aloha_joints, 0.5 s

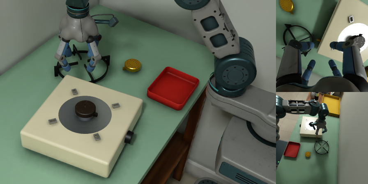R joints -3 -21 29 74 2 78 -58, 632 179 162, -1 -2 -100, 19 98 -2, 73, tips 0 -46 157, 46 0 157, 0 46 157, -46 0 157. Torso joints 532. Camera 62 938 912, 32 -67 -67, -85 -51 10
[-0.046, -0.366, 0.507, 1.299, 0.042, 1.354, -1.014, 0.46, 0.000, -0.046, 0.157, 0.046, 0.000, 0.157, 0.000, 0.046, 0.157, -0.046, 0.000, 0.157, 0.532]

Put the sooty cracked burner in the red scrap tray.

[-0.188, -0.422, 0.332, 1.564, -0.013, 1.250, -0.435, 0.46, 0.000, -0.046, 0.157, 0.047, 0.000, 0.157, 0.000, 0.046, 0.157, -0.046, 0.000, 0.157, 0.532]
